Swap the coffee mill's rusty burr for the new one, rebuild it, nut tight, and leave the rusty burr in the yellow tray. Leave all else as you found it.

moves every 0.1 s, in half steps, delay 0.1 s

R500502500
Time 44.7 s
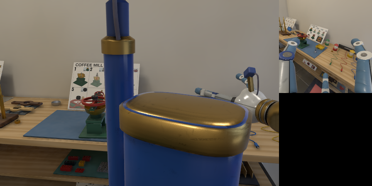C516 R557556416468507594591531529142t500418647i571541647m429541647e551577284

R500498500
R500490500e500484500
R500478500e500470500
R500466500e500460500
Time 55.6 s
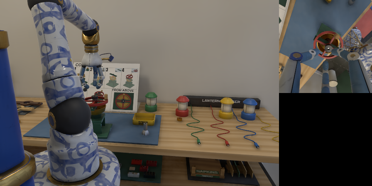C516 R448571514500600500491500400037t500473646i523513646m477513646e433489438

R507544491
R504540498
R504532500
R504522500
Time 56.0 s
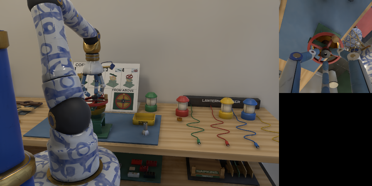C516 R449580512500600499489499401037t500473646i523513646m477513646e432489439

R504512500
hold
hold
hold
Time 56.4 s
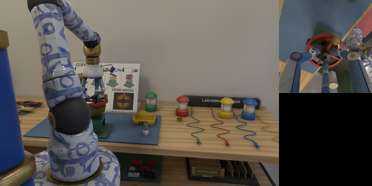C516 R449583512500600499489499401037t500473646i523513646m477513646e432490440

Rt500505500i496498500m504498500
hold
R504504502t500505500i496498500m504498500
Rt500505500i496498500m504498500
Rt500499500i496498500m504498500
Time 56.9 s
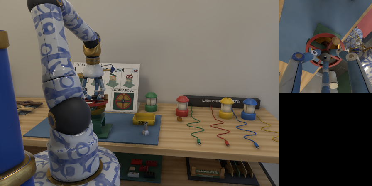C516 R449583512500600499489499401029t500477647i520512646m480512646e432490440

Ri496498500m504497500
Rt500501500i500499500m500499500
Rt500510497i492495496m509495496
Rt500517493i483490490m518490490
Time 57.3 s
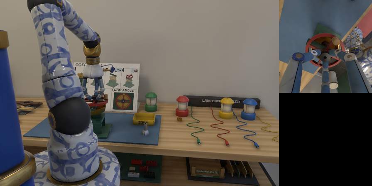C516 R449583512500600499489499401026t500478647i518510647m482510647e432490440

Rt500521490i476487485m524486484
R502502500500492500500t500514494i484491491m517490490
R502502500500478500500t500514494i483491491m518490490
R502502500500466502500t500516492i481490489m520489488
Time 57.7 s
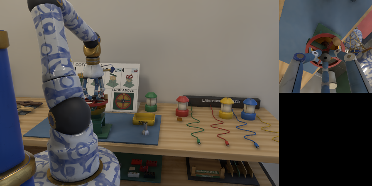C516 R449583512500600500493500400023t500480646i516509646m483509646e432490440

R502502500500454502500t500518491i480487487m523489486
R502502500500446500500t500519490i479486486m525490485
R504502500500438500500i480484487
R504500500500422502500t500518491i482482486m527494486
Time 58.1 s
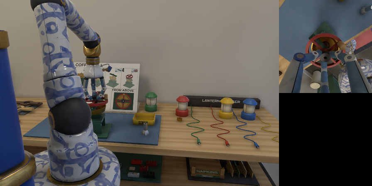C516 R449583512500600500529500404022t500481646i513513645m481505645e434489440

R502500500500404502500i484480487m528497486
R502500500500390500500i486477487m530501486
R504500500500384500500i487476487m530502486
R504500500500386502500
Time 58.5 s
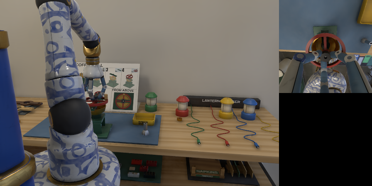C516 R449583512501600500586499449021t500481646i515513646m483506645e438488439

R506500502500386502500i481480486m525496487
R506502504502386502500
R503502506502384502500i477483486m522494488
R502500506500386502500e498502502
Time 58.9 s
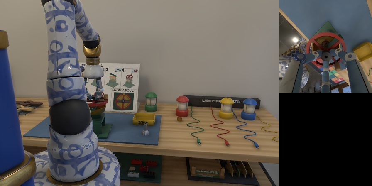C516 R449583511500600500594500534021t500481646i519510646m486509645e443487438

R502500506500388500500
R502502504500388500500
R500502504500386502500
R500500504500386502500
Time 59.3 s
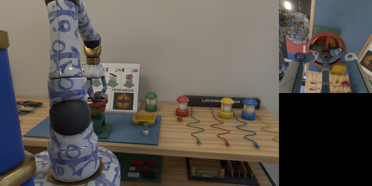C516 R450583512500600500535500594021t500482645i519510646m486509645e445487438

R500500502500388502500i477483485m523495488
R498502502500388500500
R498502500500386500500
R498500500500386500500
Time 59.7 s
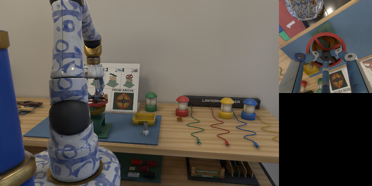C516 R450583512500600500452500588022t500482645i518511646m486509646e448487439

R498500498500388500500
R500502496500388500500
R500502496500386500500t500516492m523496487
R500500496498386500500e496500502
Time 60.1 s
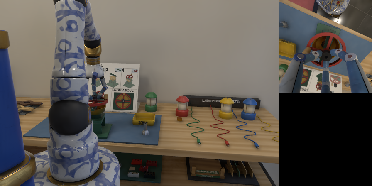C516 R449583513500600501402500521022t500482645i518511646m485509646e451487439

R502500496498386500500
R502502494500388500500
R504500494500386502500
R504500494500386502500
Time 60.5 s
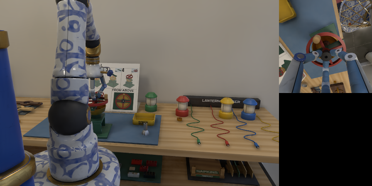C516 R449583513500600500421500439022t500482646i518511646m486509646e453487439

R506500497500388500500
R508500497502406500500i476483484m522497488
R508502497500436502500
R508502497500456500500e516502503
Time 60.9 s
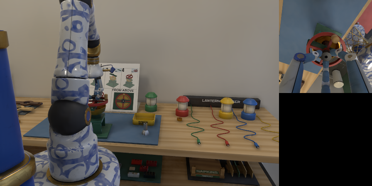C516 R448583512500600500485500401022t500482646i518511646m486509646e456487439

R508500499500468500500e538504503
R510500499500482502500e530504502
Re508502501
hold
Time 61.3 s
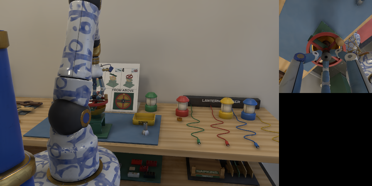C516 R448583512500600499505499400022t500482646i518511646m486509646e462487439

hold
R508498499t500511495i484488491m513496493
Rt500502499i496497499m504500499
R508496501t500499500i501500500m500501500
R508496501t500499500i501501500m499501500
R508494501t500499499i502501499m499501499
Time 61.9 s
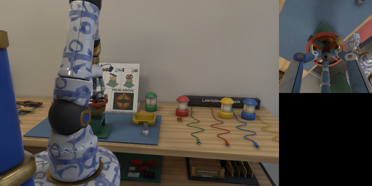C516 R449582512500600499505499400025t500480646i519511647m484509646e462487439

R506492500500504500500t500498499i502501500m500501499
R506492500500526500500t500498499i502501500m500501499
R504496500500554500500m500501499
R502500500500582500500m500501499
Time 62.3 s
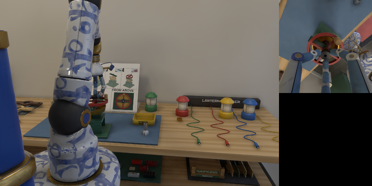C516 R449580512500600500497500400029t500477646i521512646m482511646e462487438

R504502500498602500500t500499501m498501500
R504502500498608500500t500499501m497501501
R502502500498610500500t500499501
R502504500498612500500
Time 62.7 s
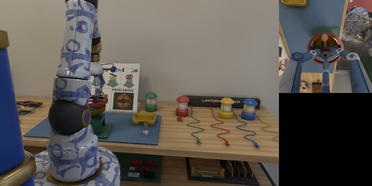C516 R449580512500600500432500427032t500476646i521512646m480512646e459487438

R504504500498612500500t500499500
R504502500498610500500m499500500
R504502500498610500500
R504502502500612500500
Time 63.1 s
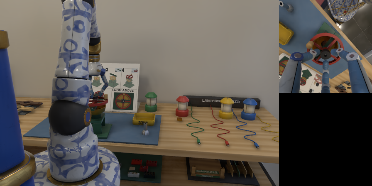C516 R449580512500600500400500503034t500475646i522512646m479513646e457486438

R504502502500614500500
R502502500498612500500
R504504500498610500500
R504504500498610500500
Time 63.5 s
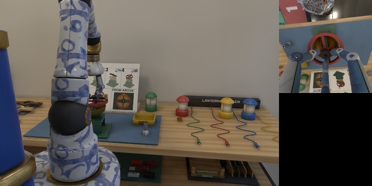C516 R449580512500600500437500578034t500475646i522512646m478512646e455486438

R504502500500612500500
R502502500500612500500
R502502500498612500500
R504502502498610500500
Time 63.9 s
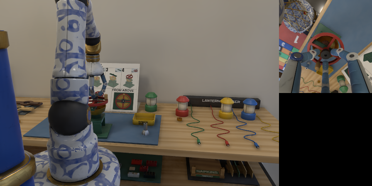C516 R449580512500600500517500599034t500475646i522512646m478512646e452486437

R504504502500610500500
R504504500500612500500
R504502500500610500500
R502502500498610500500
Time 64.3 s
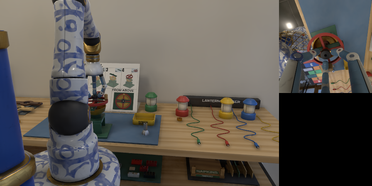C516 R449580512500600500586500552034t500474646i522512646m478512646e450486438

R502502500498612500500
R504502502500612500500
R504502502500612500500
R502504500498612500500
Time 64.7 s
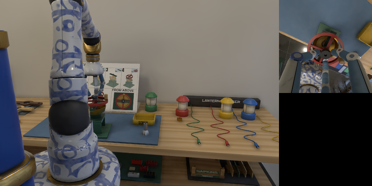C516 R449580512500600500595500470034t500474646i522512646m478512646e448486438

R502504500498612498500
R504502500500612498500
R504504500500606500500
R504506502500580500500e474504502
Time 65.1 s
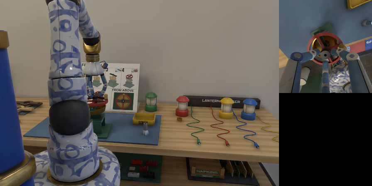C516 R449580512500600500540500408034t500474646i522512646m478512646e446486438

R504510502498554500500e447508506
R502510500498540500500e423514506
R502510502500522500500e440514503
R504512502
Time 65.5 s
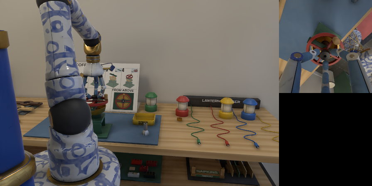C516 R449581512500600499492499400034t500474646i522512646m478513646e437488439

hold
R504506502500500498500
hold
R504502502500500500500
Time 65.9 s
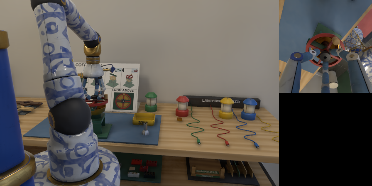C516 R449582512500600500489500401034t500474646i522512646m478513646e434489439

R504502500t500502500i498499500m502499500
Rt500505500i496498500m504498500
hold
Rt500505500i496498500m504498500
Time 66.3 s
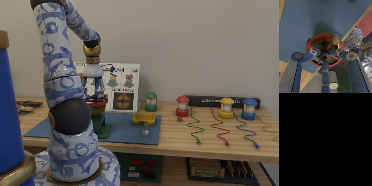C516 R449582512500600500489500401030t500477646i520512646m480512646e435489439

Rt500499500i496498500m504498500
Ri496497500m499500500
Rt500505498i496497498m505497498
Rt500513495i488493493m513492493
R502504502500496500500t500515494i485492491m516491491
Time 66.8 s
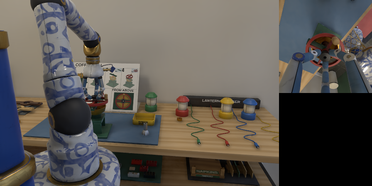C516 R449582512500600500489500401025t500478647i517509647m482510647e435489439

R502504502500474500500t500513495
R502502502500446502500m515492492
R502502502500418502500
R502502500500398500500i485491492m516491492
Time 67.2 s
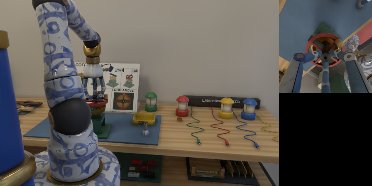C516 R449582512500600500518500402023t500480646i516509646m483510646e436489439

R502502500500390500500t500514494i482490490m518489491
R504502500500390502500t500516492i480489488m519488489
R504502500500390502500t500517492i479489488m520488488
R502502500500388500500
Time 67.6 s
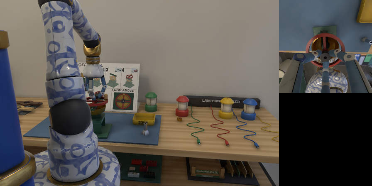C516 R449582512500600500585500447022t500480646i516509646m483510646e440488439

R502502500500388500500i479490488
R504502498500388502500
R504502498500390502500
R504502498500388500500
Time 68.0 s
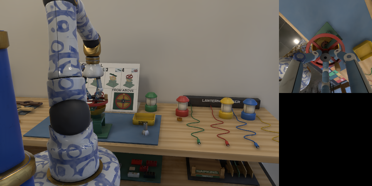C516 R449582512500600500596500529022t500480646i516509646m483511646e444487439

R504502498500388500500
R504502500500388502500e498500500
R506502500500390502500
R506502500500390500500
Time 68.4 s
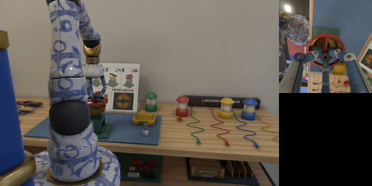C516 R449582512500600500541500591022t500481646i516509646m483511646e446487438

R506502500500388500500
R504502500500388500500
R504502500500388502500
R506502500500390502500
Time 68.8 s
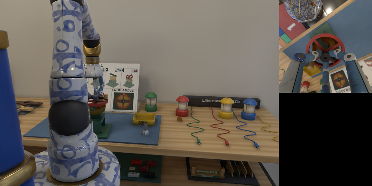C516 R449582512500600500458500591022t500481646i516509646m483511646e449487438

R506502502500390500500
R504502502502390500500i478491488
R504502502502388500500
R504502502500388500500
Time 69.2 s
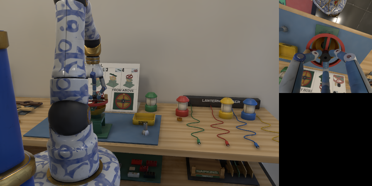C516 R449582512500600500404500529022t500481646i516509646m483511646e452487438

R504502502500388500500
R504502502500388502500e496500502
R502502502500390502500
R502502502502388500500
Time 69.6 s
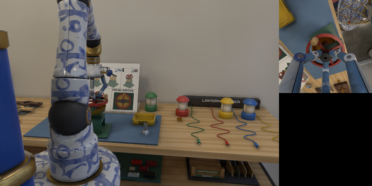C516 R449582512500600499415500447022t500481646i515510646m483511646e454487438

R502502500502388500500
R502502500500394500500
R502502500500420502500m522488487
R502502500500448502500
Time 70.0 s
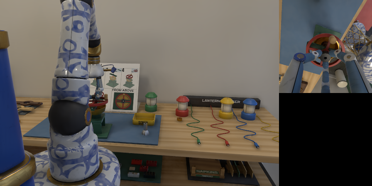C516 R449582512500600500480500402022t500481646i515510646m483510646e456487439

R502502498500462502500e526504504
R502500498500474500500e536504505
R502500500
hold
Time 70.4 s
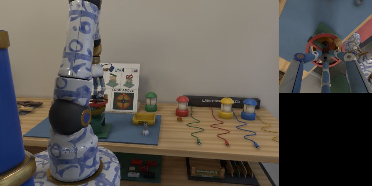C516 R449582512501600500505500400022t500481646i515510646m483511646e462487439

hold
R502500498t500511495i486494493m515492492
R502498498t500503499i496498499m504498499
Rt500499500i501500500m499500500
R502496500t500499500i501501500m499501500
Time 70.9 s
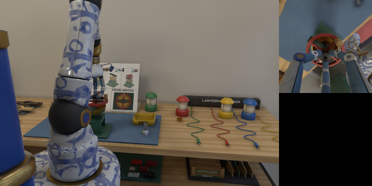C516 R449582512500600500505500400024t500479647i517510647m482511647e462487439

R502494500t500499499i501501499m499501499
R502492500500504502500t500499499i501502499m498501499
R504494500500526502500t500497499i502502499m497502500
R504496500500554500500t500498500m498501501
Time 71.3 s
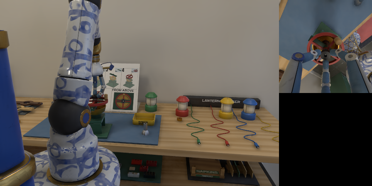C516 R449580512500600500501500400029t500477646i519511646m481512646e462487438

R504498500498580500500i502501500
R504502500498600500500m499500500
R502504500498610500500i502500501
R502502500498612500500
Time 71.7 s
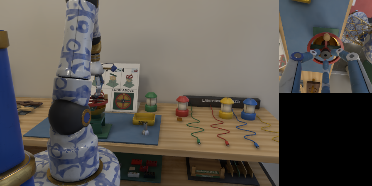C516 R449580512500600500440500420033t500475646i521513646m479513647e460486438

R504502500498610500500t500499500
R504504500498610500500
R504504500498612500500
R504502500498612500500
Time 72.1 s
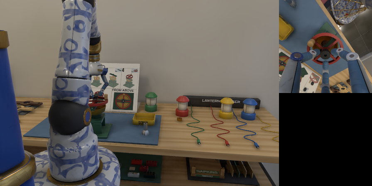C516 R449580512500600500400500493034t500475646i522512647m478513646e458486438

R504502502498610500500
R504502502498610500500
R502502500498612500500
R502502500500612500500
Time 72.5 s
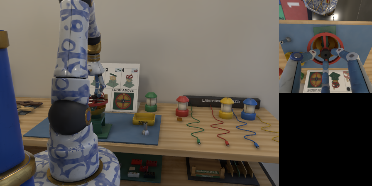C516 R449579512500600499429500570035t500474646i522512647m478513646e455486438

R504504500500610500500
R504504500498612500500
R504502500498612500500
R504502502498612500500
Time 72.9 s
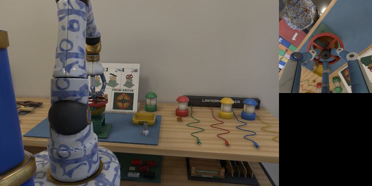C516 R449580512500600500507500600035t500474646i522512647m478513646e453486437

R504502500500610500500
R502504500500610500500
R502502500498612500500
R504502502498610500500
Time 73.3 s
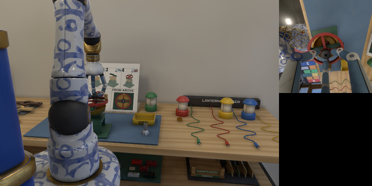C516 R449579512500600500579500561035t500474646i522512647m478513646e451486437

R504504502500612500500
R502504500500612500500
R502502500498612500500
R504502500498612500500
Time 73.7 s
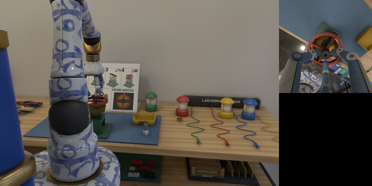C516 R449580512500600500598500480035t500474646i522512647m478513646e449486438

R504502500500610498500
R504502500500610498500
R504502502498612500500
R504504502498606500500
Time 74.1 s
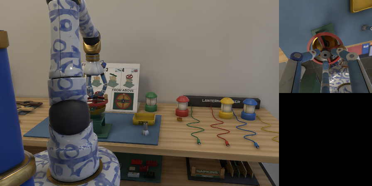C516 R449579512500600500549500413035t500474646i522512647m478513646e447486437

R502508502500580500500e474504500
R502510500500554500500e448510502
R502510500498538500500e423516506
R502510502500522498500e437512505
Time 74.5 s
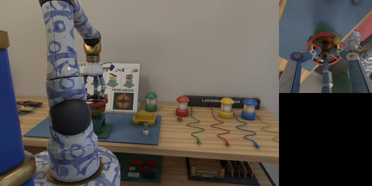C516 R449580512499600500496500400035t500474646i522512647m478513646e441487438

R504512502e468506501
hold
hold
R504504502
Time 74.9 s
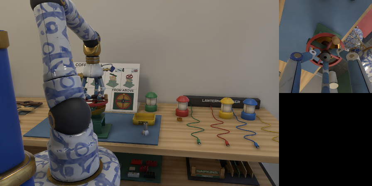C516 R449582512500600500489500401035t500474646i522512647m478513646e434489439

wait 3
Rt500504500i495497499m504498500
Ri495497499
Rt500504500i495498500m504498500
Rt500504500i496498500m504497500
